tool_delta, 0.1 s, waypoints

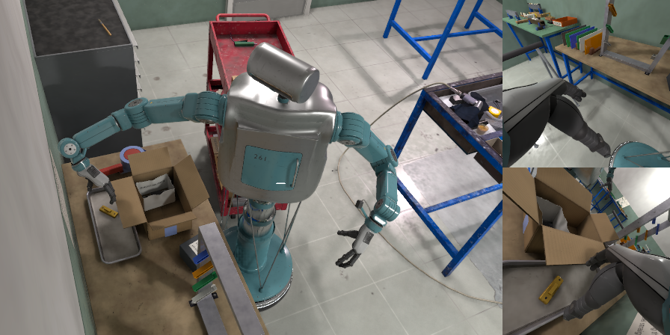R -422 1393 1083, -2 100 -8, 91 -2 -42, 93, tips 15 -7 124, 20 102 125, 4 101 125. L 469 1357 883, -54 81 23, 9 -21 97, 96, tips 15 12 123, 21 -106 124, 4 -106 125. Base. Camera 1526, 8 73 67, 99 -11 0

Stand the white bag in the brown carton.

R520505569501499499499t500500500i501498500m500500500 L500500500500500500500t500500500i500500500m500500500 B500500500
